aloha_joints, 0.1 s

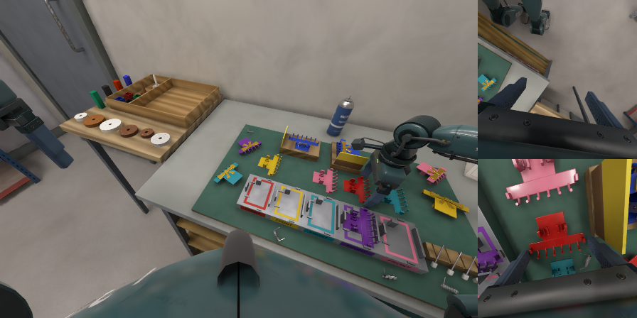R joints 101 71 -119 102 -91 71 -37, 424 -389 864, 0 -1 -100, 93 -37 1, 107. L joints 3 113 18 124 121 -94 38, 309 342 1105, 0 0 -100, 0 100 0, 110. Torso joints 382. Base. Head 0 46. Camera 110 0 1311, 70 0 -72, 0 -100 0
[0.046, 1.969, 0.323, 2.158, 2.105, -1.635, 0.662, 1.00, 1.758, 1.233, -2.073, 1.782, -1.586, 1.240, -0.654, 0.98, 0.382, 0.000, 0.000, 0.000, -0.001, 0.800]

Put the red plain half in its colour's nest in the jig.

[0.046, 1.969, 0.322, 2.158, 2.105, -1.635, 0.662, 1.00, 1.751, 1.230, -2.074, 1.780, -1.588, 1.232, -0.654, 0.90, 0.382, 0.000, 0.000, 0.000, 0.000, 0.800]
